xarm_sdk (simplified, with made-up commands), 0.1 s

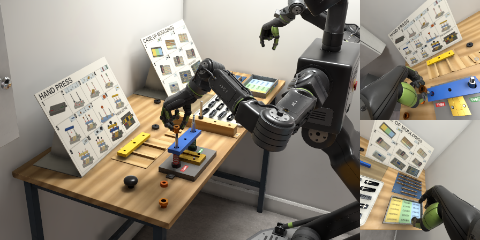R 342 -419 232, 0 1 -100, 94 -34 0, 27, tips 15 18 125, 15 75 126, 7 44 74, -10 40 66, -21 39 60. L 398 385 171, 0 -2 -100, -96 -27 1, 17, tips 15 -31 124, 24 -63 125, 7 -63 125, -11 -43 58, -22 -41 52. Base. Camera -184 1580 828, 39 -81 -43, -90 -44 2
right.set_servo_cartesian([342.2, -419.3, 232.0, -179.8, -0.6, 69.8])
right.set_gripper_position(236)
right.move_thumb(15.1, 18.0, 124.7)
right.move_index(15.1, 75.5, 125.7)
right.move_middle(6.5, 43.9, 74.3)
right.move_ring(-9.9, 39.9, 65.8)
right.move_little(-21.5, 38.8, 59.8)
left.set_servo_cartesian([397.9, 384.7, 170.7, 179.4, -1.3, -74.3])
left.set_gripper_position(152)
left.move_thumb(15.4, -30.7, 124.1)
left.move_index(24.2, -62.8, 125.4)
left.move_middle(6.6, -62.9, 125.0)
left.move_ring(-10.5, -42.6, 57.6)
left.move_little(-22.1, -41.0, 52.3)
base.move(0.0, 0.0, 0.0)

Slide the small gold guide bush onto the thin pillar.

right.set_servo_cartesian([342.2, -419.2, 231.9, -179.7, -0.6, 69.8])
right.set_gripper_position(239)
right.move_thumb(15.7, 17.9, 124.5)
right.move_index(15.0, 75.8, 125.6)
right.move_middle(5.7, 43.9, 73.7)
right.move_ring(-10.1, 40.0, 65.1)
right.move_little(-20.9, 38.8, 59.1)
left.set_servo_cartesian([397.6, 384.7, 165.2, 179.4, -1.2, -74.3])
left.set_gripper_position(16)
left.move_thumb(16.2, -36.9, 122.5)
left.move_index(22.7, -58.7, 124.3)
left.move_middle(6.5, -60.5, 123.4)
left.move_ring(-10.7, -42.7, 57.5)
left.move_little(-21.4, -41.4, 52.0)
base.move(0.1, 0.0, 0.0)
